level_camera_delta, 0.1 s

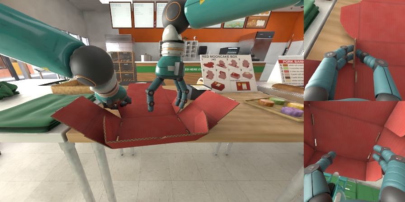R 47 137 302, -6 100 -2, 91 6 42, 92, tips 0 -55 145, 12 54 147, -12 55 147. L -133 168 375, -10 67 74, 99 -1 14, 0, tips 0 10 144, 12 -6 146, -12 -5 146. Base. Head 0 22. Camera 227, 0 38 93, 100 0 0

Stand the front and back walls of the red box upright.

R507493473494464505501t500500500i500501500m500501500 L500502500500500500500t500493497i500506498m500504498 B500500500 E500501
